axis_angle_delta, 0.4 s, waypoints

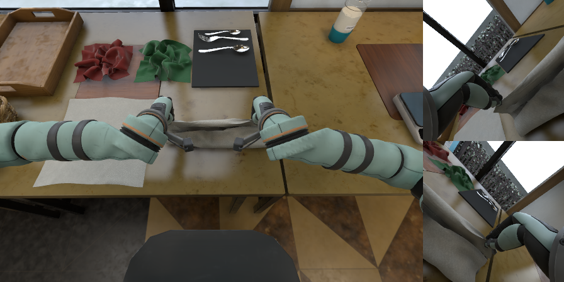R 470 -114 86, 27 1 -96, 96 1 27, 0, tips 11 32 105, 16 42 105, 3 41 105. L 468 110 86, 27 0 -96, -96 -1 -27, 0, tips 11 -34 105, 18 -39 104, 4 -41 106. Base. Head 0 52. Camera 162 0 543, 46 0 -89, 0 -100 0

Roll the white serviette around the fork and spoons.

right position: -2.1 0.0 -1.0; rotation: -0.01 -1.00 0.00 3.7; gripper: 0.0; thumb: 0.3 1.7 -0.6; index: 0.0 -1.0 -0.4; middle: 0.1 -0.3 -0.2
left position: -2.0 0.0 -1.0; rotation: 0.00 -1.00 -0.01 3.2; gripper: 0.0; thumb: 0.4 -1.7 -0.6; index: -0.2 0.8 -0.3; middle: 0.0 0.6 -0.3
base: 0.0 0.0 0.0
